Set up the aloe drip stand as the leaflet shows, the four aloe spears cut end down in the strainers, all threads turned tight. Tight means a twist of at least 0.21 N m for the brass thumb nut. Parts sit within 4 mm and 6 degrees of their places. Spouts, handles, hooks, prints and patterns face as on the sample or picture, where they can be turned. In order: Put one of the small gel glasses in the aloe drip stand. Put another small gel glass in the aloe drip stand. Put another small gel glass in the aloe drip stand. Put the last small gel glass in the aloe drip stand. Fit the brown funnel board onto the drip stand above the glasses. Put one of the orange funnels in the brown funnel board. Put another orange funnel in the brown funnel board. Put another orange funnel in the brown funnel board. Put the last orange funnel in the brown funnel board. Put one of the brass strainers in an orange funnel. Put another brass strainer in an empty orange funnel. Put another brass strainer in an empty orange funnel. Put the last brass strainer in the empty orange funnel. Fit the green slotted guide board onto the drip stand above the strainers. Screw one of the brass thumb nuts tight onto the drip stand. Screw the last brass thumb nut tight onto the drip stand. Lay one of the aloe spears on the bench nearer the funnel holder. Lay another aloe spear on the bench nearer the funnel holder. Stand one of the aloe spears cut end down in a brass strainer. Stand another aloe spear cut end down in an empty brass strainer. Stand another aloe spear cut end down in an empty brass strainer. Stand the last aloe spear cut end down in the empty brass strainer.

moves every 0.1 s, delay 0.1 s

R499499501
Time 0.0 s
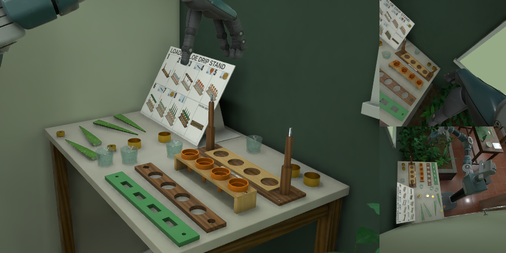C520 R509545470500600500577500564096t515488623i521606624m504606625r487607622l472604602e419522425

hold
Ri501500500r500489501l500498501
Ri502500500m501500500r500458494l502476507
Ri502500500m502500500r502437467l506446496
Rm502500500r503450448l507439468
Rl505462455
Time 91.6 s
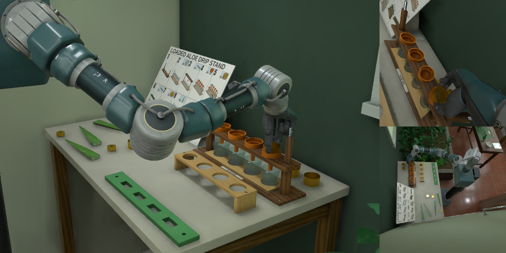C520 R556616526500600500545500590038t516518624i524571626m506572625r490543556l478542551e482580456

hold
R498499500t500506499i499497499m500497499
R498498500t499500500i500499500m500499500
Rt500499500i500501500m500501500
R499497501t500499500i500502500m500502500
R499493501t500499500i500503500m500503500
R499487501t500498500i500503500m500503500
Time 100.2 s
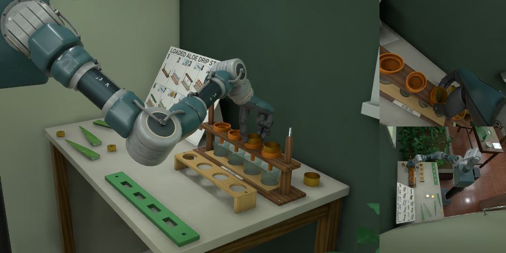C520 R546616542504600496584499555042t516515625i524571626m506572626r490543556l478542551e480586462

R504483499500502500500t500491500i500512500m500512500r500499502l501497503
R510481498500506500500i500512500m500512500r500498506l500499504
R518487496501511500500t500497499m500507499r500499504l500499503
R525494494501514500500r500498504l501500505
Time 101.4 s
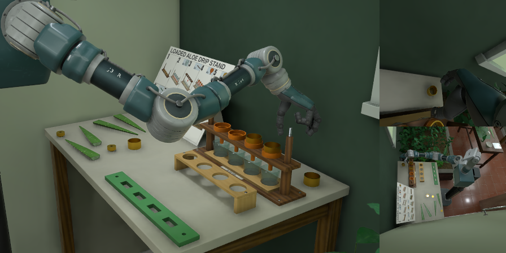C520 R575610535500600499600500504064t515507625i524586626m507586625r490540565l479539559e489579479

R524532494501514500500
R517539496500510499500
R509538497500506499500
R503531499500503499500
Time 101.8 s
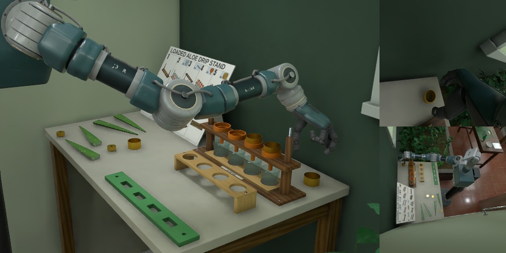C520 R586624532499600500599501483064t515507625i524586626m507586625r490540566l479539559e491577491

R500522499
R499513500
R498506500
hold
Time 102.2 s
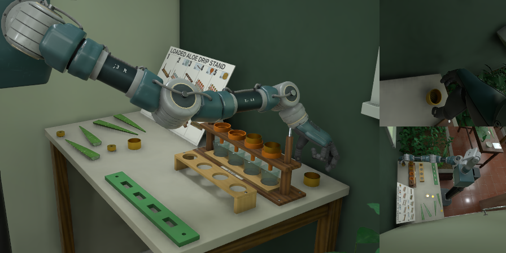C520 R588634532499600500598501480064t515507625i524586626m507586625r490540566l479539559e490578495

hold
hold
R499502500t500502500i500498500m500497500
R499506500t500504500i500496500m500495500
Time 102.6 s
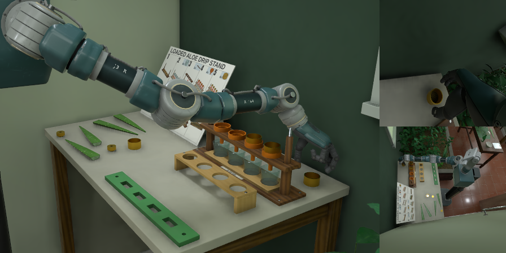C520 R587635532500600500598500480064t515507625i524586626m507586625r490540566l479539559e490579495

R498511501t500504500m500495500
R498514500t500504500i500496500m500495500
R498512500t500504500i500495500m500495500
R498508500t500504500m500495500
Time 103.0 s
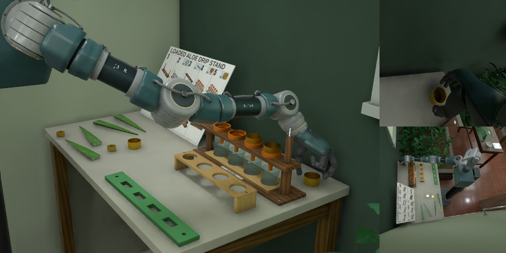C520 R588640532499600500598501480054t516512625i524582626m506580625r490540566l479539559e490579497

Rt499504500i500495500m500495500
Rt499504500i500494500m500495500
Rt500504500i500494500m500495500
Rt500504500i500494500m500495500
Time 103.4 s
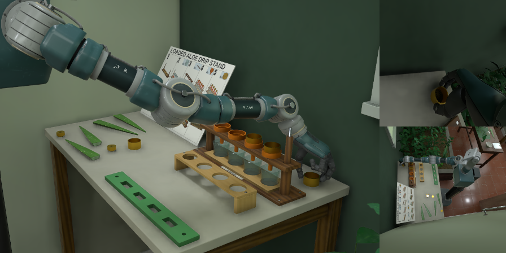C520 R588642532500600500598500481043t515516625i524575626m506574625r490540566l479539559e490579498

Rt500499500i500493500m499500500
Ri500493500m500501500
R498499500t500505499i499498499m500498499
Rt501512499i499498499m500495499r500500498l500500499
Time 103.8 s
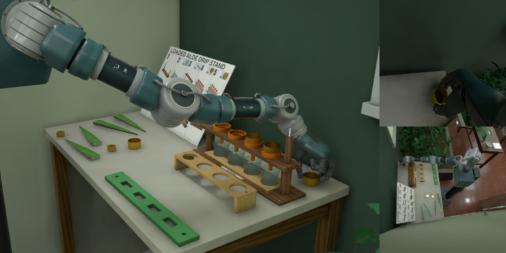C520 R588642532500600500598500480042t515514625i524569626m506573626r490540566l479539559e490579498

Rr500500497l501500497
Rt501509499
Rt501509499i500495499r500500497l501500497
Rm500495499r500500497
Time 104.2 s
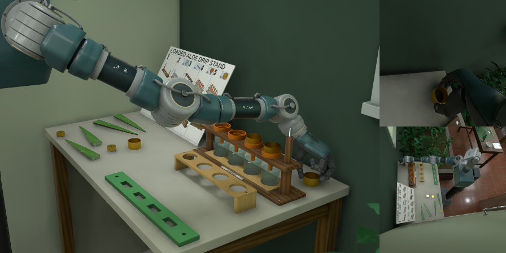C520 R588642532500600500598500480039t515517625i524571626m506572625r490540563l479539557e490579498

R498496500l500500498
R498490500i499495499r500500497l500500498
R497482500t501510499l500501498
R495472501t501510498r500501497l500501498e503497487
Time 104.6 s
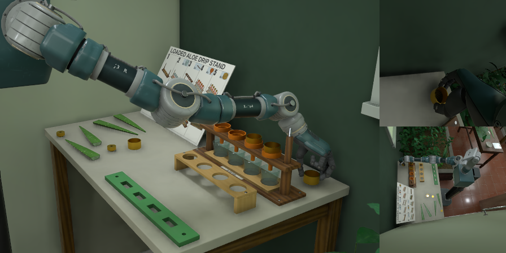C520 R588640532500600500598500480039t515517625i524570626m506572626r491540559l479539554e490579498

R492463503500498500500m500495498l500501498
R486455507500494500500t500511498
R477455511500490500500t500512498i499494498m500494498r499501499l500501499
R469459515500487500500
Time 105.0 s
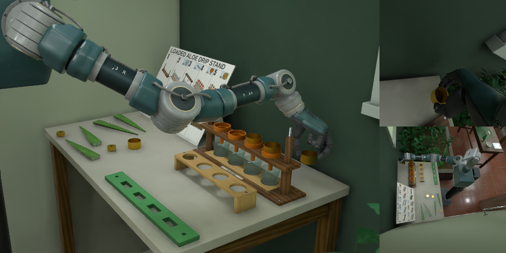C520 R583623534500600500599500486039t515517624i524570626m506572625r491541557l479541552e490579490

R462466519500485501500t501512498r499501499l500501499
R458473521500483501500i499494499r500501499
R456479522500481501500e495504482
R456482522500481501500e496502484
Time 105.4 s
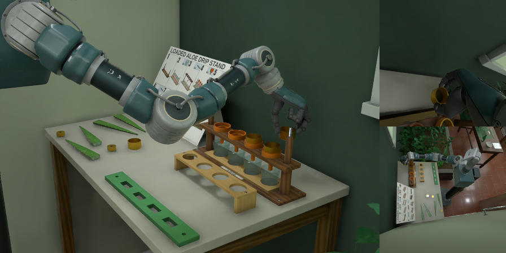C520 R567609542500600500600500510038t515517624i524570625m506572625r490542556l478542551e488581480

R456483521500481501500
R456483522500481501500
R457486522500481501500
R457494522500482501500
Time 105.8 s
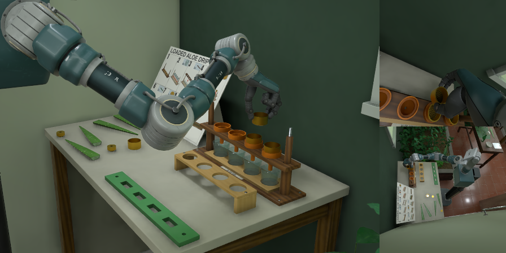C520 R549602551500600500593500537038t515517624i524570625m506572625r490542556l478542551e486583475

R464507518500485501500
R476520512501490500500
R488524506501495500500
R495519502500498500500
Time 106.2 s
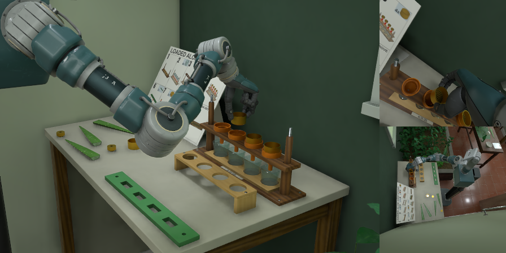C520 R536607558500600500584500554038t515517624i524570625m506572625r490542556l478542551e483586473

R498511501
hold
hold
hold
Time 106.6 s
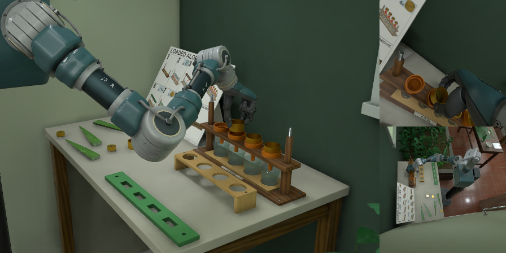C520 R536611558500600500583500555038t515517624i524570625m506572625r490542556l478542551e482588472

R499501501499500499500
R499503501
R499508501499500499500
R499512500499500499500
R499511500
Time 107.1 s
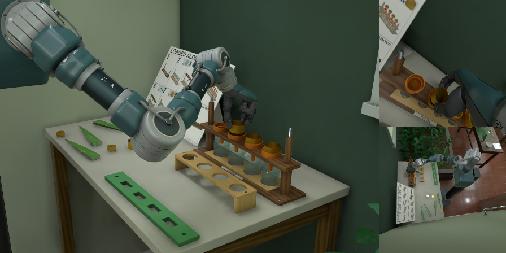C520 R536613558501600499584500555038t515517624i524570625m506572625r490542556l478542551e481589472

R498507501
R498503501
hold
R499501500
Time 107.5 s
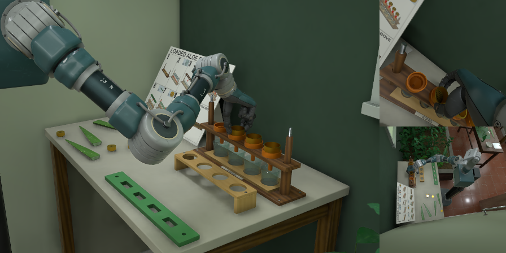C520 R536616558502600498583500555038t515517624i524570625m506572625r490542556l478542551e480590472

hold
Rt500509499i500496500m500495499
Rt500503500i500499500m500498500
R499500500t500499500i500501500m500501500
Rt500499500i500501500m500501500
R499499500t500498500i500502500m500502500
R498496500t500498500i500503500m500503500
R498492500t500495500i500507500m500507500r500499501l500499501
R499487501i500509500m500507500r500497503
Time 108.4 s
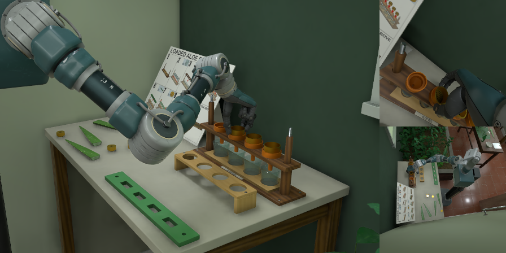C520 R536616558502600498583500555044t515515624i524573626m506574625r490542556l478542551e480590472

R499484501t500498500r500498506l501498505
R498486501m500503500l501499504
R498490500l501498504
R499495500r500500502l501498503
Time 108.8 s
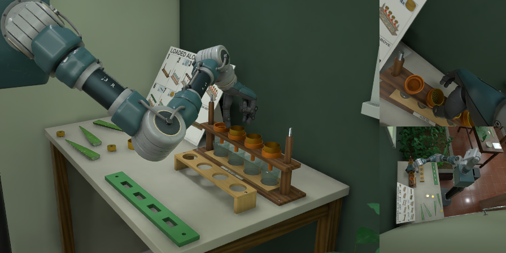C520 R536610558502600498583499555055t515511624i524582626m506581625r490540561l479540555e482588473

Rr500500502l500499503
Rr500500502l500500502
Rr500500502
Rr500500502l500501501
R499499501 B499500500
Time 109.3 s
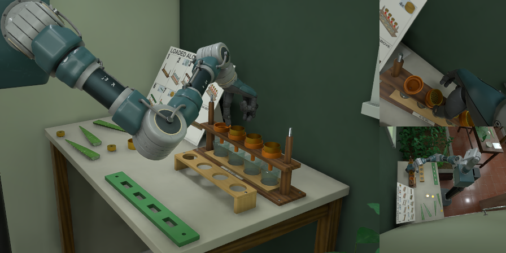C520 R536609558502600498583500555055t515511624i524582626m506582625r490540564l479538558e482588473

R501499502 B497500500
R503500503 B495499500
R503499504 B494499501
R505499504 B492499501
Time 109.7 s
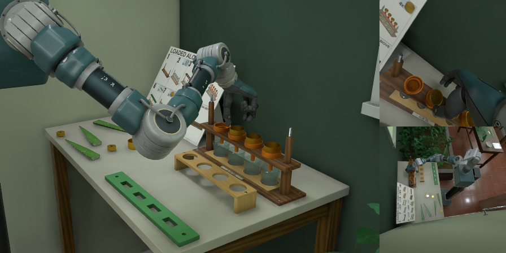C520 R536609558501600498583500555055t515511624i524582626m506582625r490540566l478539559e482588473

R507499505 B490499500
R507499507 B489498500
R508499507 B488498501
R510500507 B487498501
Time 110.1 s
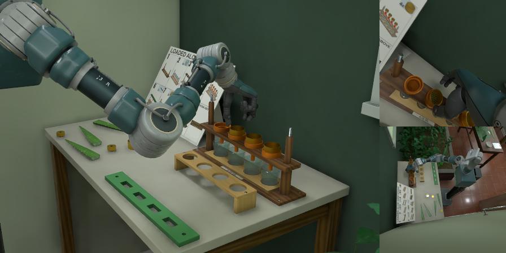C520 R536609558501600498583500555055t515511624i524582626m506582625r490540566l478539559e480587474

R511500508 B486498501
R511499509 B485497500
R511498509 B484497501
R512499508 B484497501
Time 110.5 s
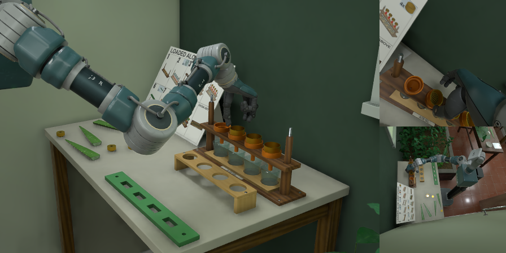C520 R536609558501600498583500556055t515511624i524582626m506582625r490540566l478539559e477585475

R512499509 B484498501
R512499509 B485498500
R511500509 B485498501
R511499509500501499500 B485497501
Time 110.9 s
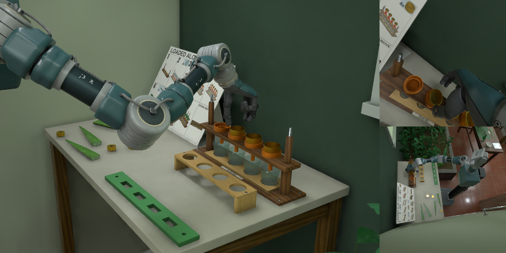C520 R536609558501600498583500556055t515511624i524582626m506582625r490540566l478539559e473583477

R510500508 B485497501
R509499507 B486498500
R509499506 B488498501
R508499507 B489498501
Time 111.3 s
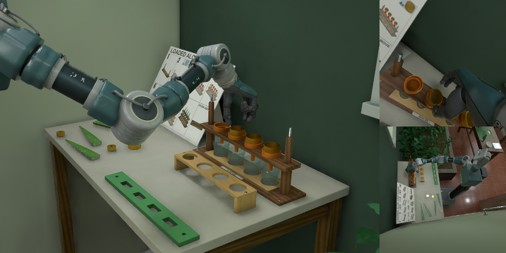C520 R536609558502600498583500555055t515511624i524582626m506582625r490540566l478539559e469581478

R506500507 B490499501
R505500504 B492499500
R503498504 B494499500
R503499503 B495499500
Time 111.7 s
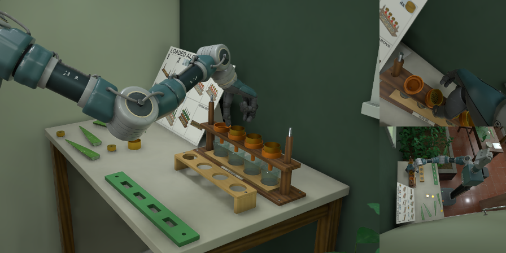C520 R536610558502600498583500555055t515511624i524582626m506582625r490540566l478539559e466579480

hold
R499499501 B499500500
hold
hold
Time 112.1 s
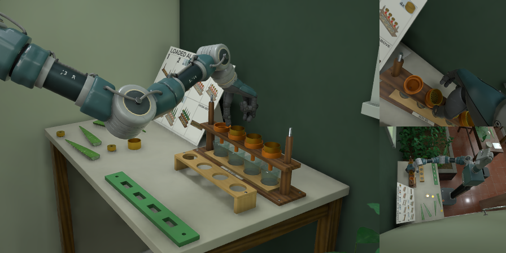C520 R536609558502600498583499555055t515511624i524582626m506582625r490540566l478539559e465579480

hold
hold
R498494500t500496500i500504500m500504500
R497488501
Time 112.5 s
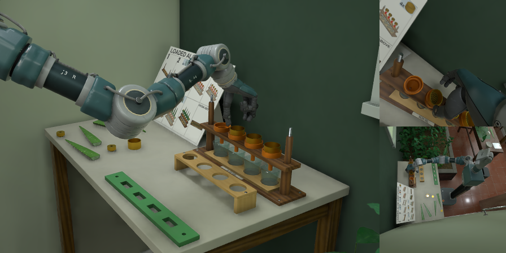C520 R536609558502600498583499555056t515511624i524582626m506582625r490540566l478539559e465579480

R495479503
R490473505
R477471510i500501500
R464476515
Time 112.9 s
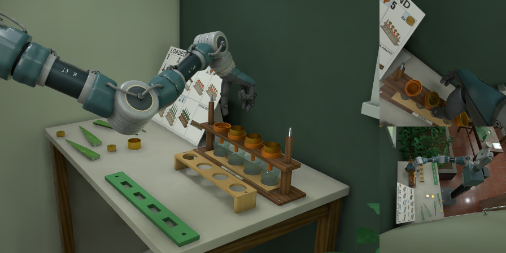C520 R533600560502600498583499555063t515508624i524586626m506586625r490540566l478539559e467576481

R456487519
R452497520500500501500
R451502521
R451502521
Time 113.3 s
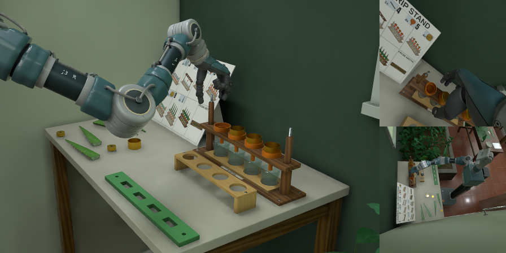C520 R514595568502600499583499555064t515507624i524586626m506586625r490540566l478539559e465579483

R450502521
R450502521500500501500e491509514
R451502521e492506515
R452503521e498498513
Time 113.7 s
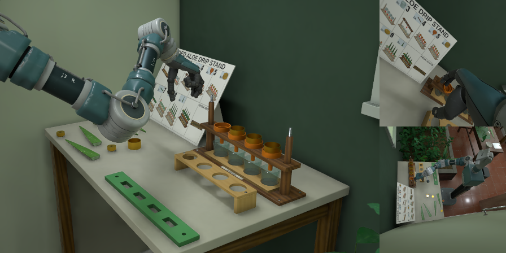C520 R493596577501600499583500555064t515507624i524586626m506586625r490540566l478539559e461584488

R452506521501500500500e503491510
R452510520e498497513
R454518519500500501500e489508517
R457525519e484514517
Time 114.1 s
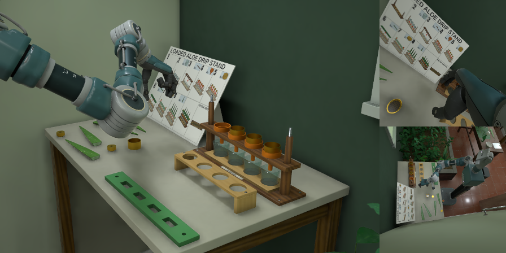C520 R472600586501600500583499555064t515507624i524586626m506586625r490540566l478539559e460583494

R463532516
R469538513
R476543509
R484545506
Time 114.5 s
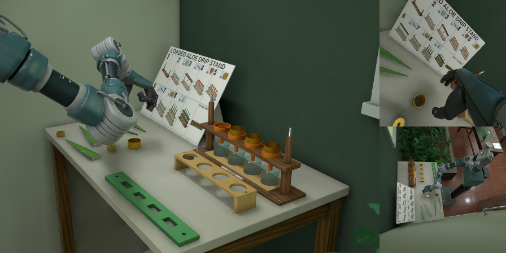C520 R457615592501600499583500555064t515507624i524586626m506586625r490540566l478539559e452590500

R490541503
R494533501501500500500e493509495
R497523501
R499514500
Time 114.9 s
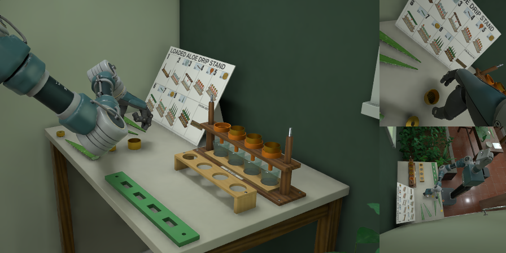C520 R454631594500600500584500555064t515507624i524586626m506586625r490540566l478539559e446597498

R499507500
hold
hold
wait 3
R500500499
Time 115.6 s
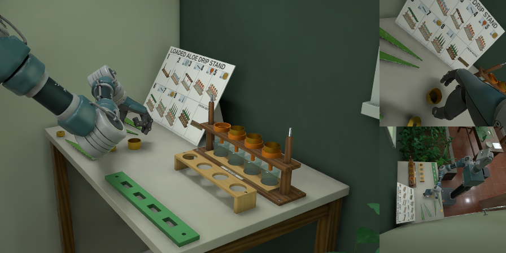C520 R454634594500600500584500555064t515507624i524586626m506586625r490540566l478539559e446598497

hold
hold
hold
R498503501t500505500i500496500m500495500
R498507502
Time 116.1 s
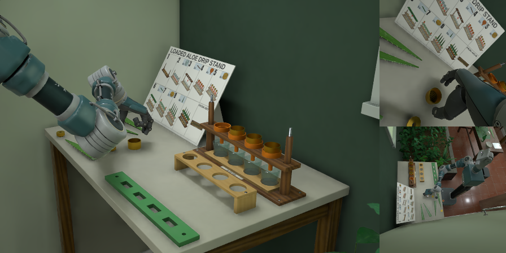C520 R454634593500600500584500555064t515507624i524586626m506586625r490540566l478539559e446598497

R499511502t500505500i500496500m500495500
R499514501t500504500i500495500m500495500
R499513501t500504500i500495500m500495500
R499509500t500504500i500495500m500495500
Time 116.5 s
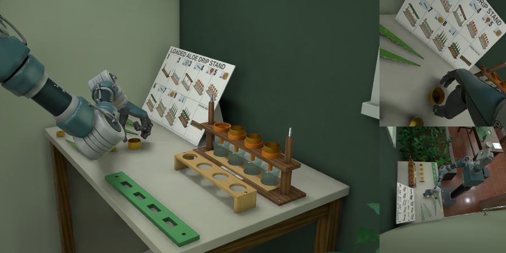C520 R454639594500600500583500555052t515513624i524581626m506580625r490540566l478539559e444599497

R499504500t500504500i500495500m500495500
Rt500504500i500494500m500495500
Rt500504500i500494500m500495500
Rt500499500i500494500m500500499
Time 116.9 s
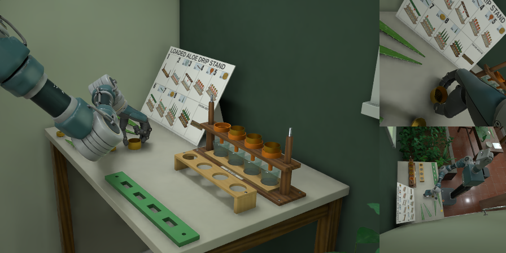C520 R454641594500600500583500555042t515517624i524574626m506574626r490540566l478539559e444600497

Rt500502500i500498500m500499500
Rt501508499i499498499m500497499r500500499l500500499
Rt501513498i499497499m500495499r500500497l501500497
Rt501508499i499498499m500497499
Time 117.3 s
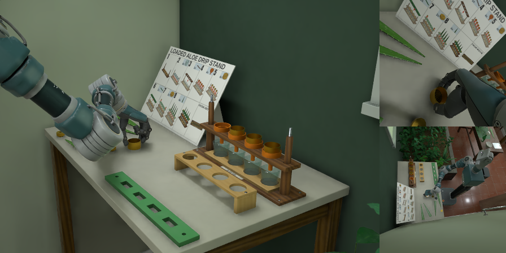C520 R454641594500600500584500555041t515517625i524572626m506573625r490540566l478539559e444600497

Ri500496499m500496499r500500497l501501497
Rt500507499r500500497l500500498
R499499500l500500498
R499494500t500508499r500500497l500500498
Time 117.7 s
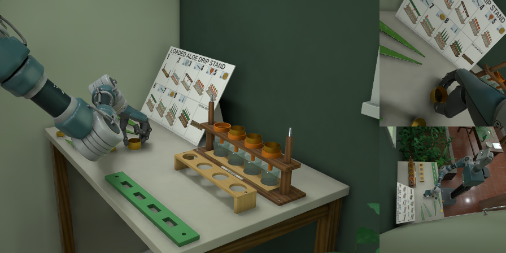C520 R454641594500600500584500555040t515518624i524572625m506573625r490540562l479540555e444600497

R499488500
R501478500r500501498l500501498
R504470499e511489503
R511462497e515484502
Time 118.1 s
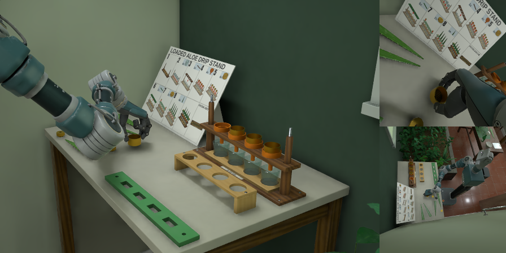C520 R454636594500600500584500555040t515518624i524572625m506573625r490540559l479540553e445599497

R520457494r500501499l500501499e518482500
R530459492
R537465490
R541469488r499501499
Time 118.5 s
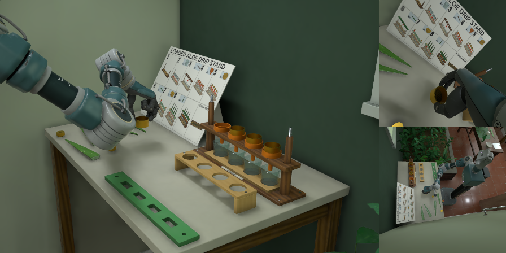C520 R463619592500600500584500555040t515518624i524572625m506573625r490541558l478541552e452591497

R543471487
R543472488
R543472488
R543472488
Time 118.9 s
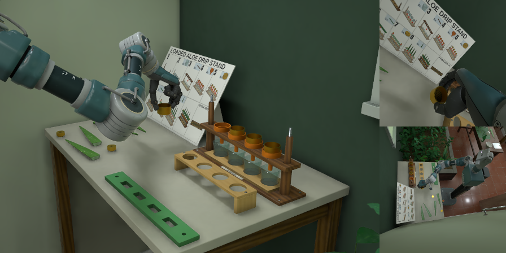C520 R482606586500600500583500555040t515518624i524572625m506573625r490542557l478541552e460584492

R543472488
R544473488
R544476488e513477496
R546485487
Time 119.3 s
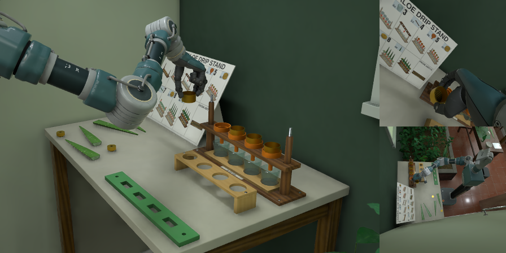C520 R502594581500600500583500555040t515518624i524572625m506573625r490542557l478541552e466575490

R546497486r500501499
R538517489m500495499
R527533492t501510498i499495499
R514538496t501511498m500494498
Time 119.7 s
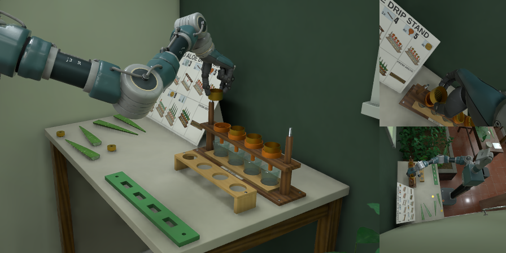C520 R522594575500600500583500555039t515518624i524572625m506573625r490543556l478541551e469569488

R505533498l500500499
R500524500t501509499
R499516500t500508499i500496500m500496499
R498507500
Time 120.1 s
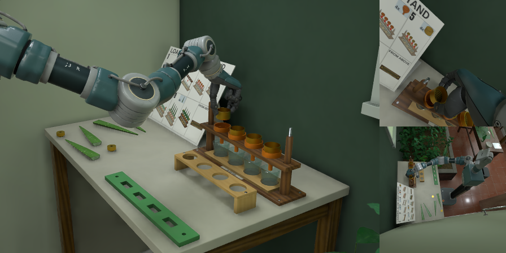C520 R526607574500600500583500555039t515518624i524572625m507572625r490543556l478542551e467575487

Rl501500501
hold
hold
R498503499
R497507499
